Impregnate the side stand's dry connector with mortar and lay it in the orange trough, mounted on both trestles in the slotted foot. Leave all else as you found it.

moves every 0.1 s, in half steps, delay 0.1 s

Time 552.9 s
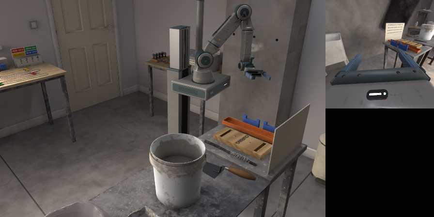C525 R655645660518507402402490482110e634552723

hold
B500500498
B500500494
B500500487
B500500480
R500500498 B500500473
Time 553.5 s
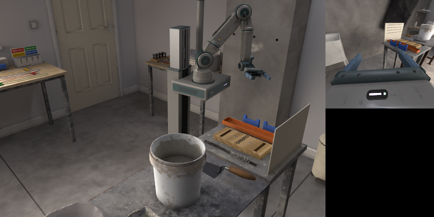C525 R653644658515507401402490484110e633552721

B500500467
B500500462
B500500457
R498500500 B500500452
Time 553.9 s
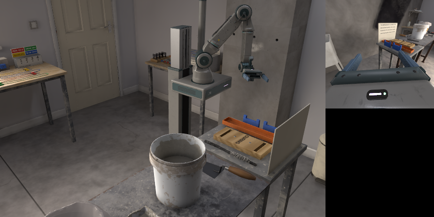C525 R645645649505507400401490494110e632552713

B500500446
B500500441
R500500498 B500500436
B500500432
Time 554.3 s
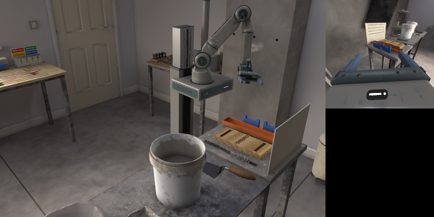C525 R630645636489507401401490510110e628552702

B500500428
B500500425
B500500422
B500500419
